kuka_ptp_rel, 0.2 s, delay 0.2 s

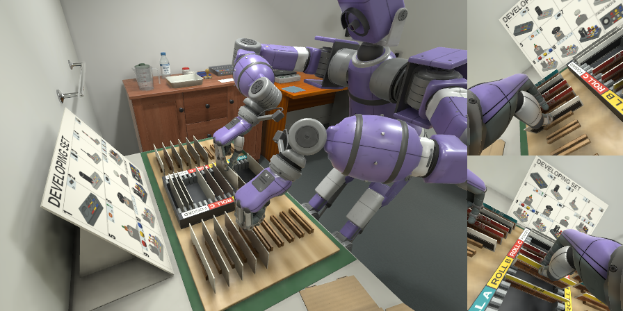R joints 127 21 -103 100 53 -73 95, 583 12 958, 9 8 -99, 99 -9 8, 0, tips 15 40 124, 17 52 126, 6 45 62, -10 43 55. L joints 111 50 -83 97 56 -66 52, 618 208 937, 1 0 -100, -100 0 -1, 3, tips 15 -34 124, 15 -60 126, 6 -43 74, -10 -40 66. Torso joints 395. Base. Camera 824 536 1348, -38 -76 -52, -90 44 0

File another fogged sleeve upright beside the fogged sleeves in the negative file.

R: PTP_REL {A1 -0.68, A2 -0.94, A3 -0.62, A4 -0.65, A5 -0.86, A6 -0.48, A7 0.12}
L: PTP_REL {A1 -0.49, A2 -0.12, A3 -0.08, A4 -0.10, A5 -0.49, A6 0.34, A7 0.24}
L: GRIP(2.7)
